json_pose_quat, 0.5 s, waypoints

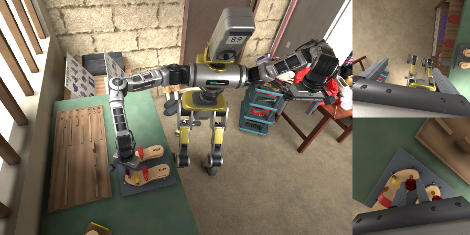R 468 -433 867, 4 -1 -100, -42 -91 -1, 24. L 412 231 1230, 0 0 -100, 0 -100 0, 110. Base. Camera 983 -289 1787, -69 7 -72, 4 100 6
{"right": {"position": [0.468, -0.433, 0.867], "rotation": [0.002, -0.976, 0.216, -0.022], "gripper": 0.024}, "left": {"position": [0.412, 0.231, 1.230], "rotation": [0.000, 1.000, 0.000, 0.000], "gripper": 0.110}, "base": [0.000, 0.000, 0.000]}

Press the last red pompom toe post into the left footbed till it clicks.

{"right": {"position": [0.467, -0.434, 0.853], "rotation": [0.000, -0.976, 0.216, -0.019], "gripper": 0.012}}
